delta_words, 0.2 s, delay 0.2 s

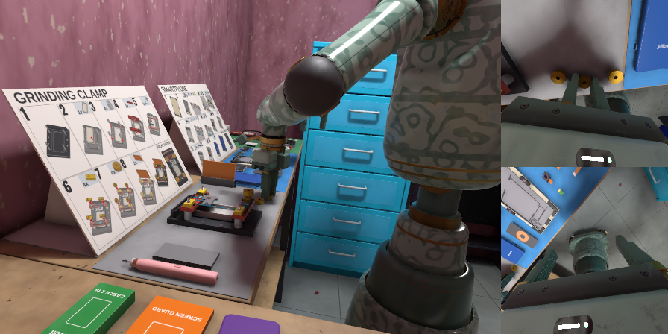R 236 160 1166, 0 100 0, 70 0 71, 110. L 67 293 809, 0 100 0, 56 0 83, 23. Base. Camera 310, 2 27 96, 100 -7 0

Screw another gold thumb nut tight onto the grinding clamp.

L up 3 ccw 2 close 10 B500500500
